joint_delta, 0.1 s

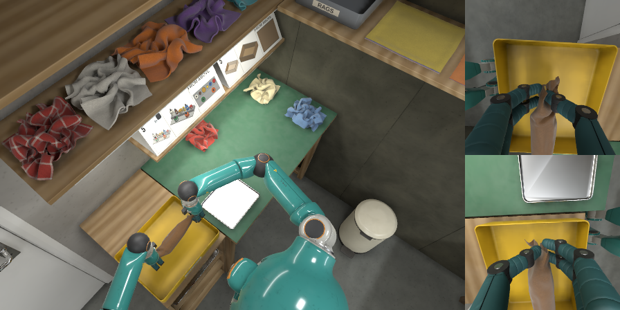R joints 81 42 -60 96 -98 97 68, 468 -92 137, 0 0 -100, -100 0 0, 0, tips 0 -9 143, 12 7 145, -12 9 145. L joints 85 53 -68 100 -92 89 64, 468 142 138, 0 0 -100, 100 -1 0, 1, tips 0 10 144, 12 -8 145, -12 -9 146. Torso joints 477. Base. Camera 67 196 1422, 30 -41 -86, -79 -61 1

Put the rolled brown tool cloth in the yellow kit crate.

R499493496494495496501499t500518491i500487494m500485493 L495503499499496496495499t500480489i500514493m500516493 B500500500
